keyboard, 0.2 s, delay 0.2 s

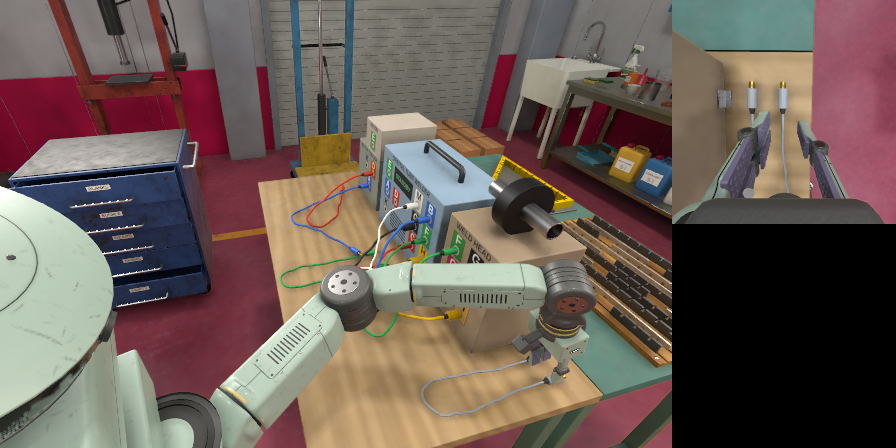R 436 649 432, 25 97 7, 26 0 -97, 35. Base. Camera 1549, 0 57 82, 100 0 0

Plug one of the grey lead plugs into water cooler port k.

> d6 f7 w3
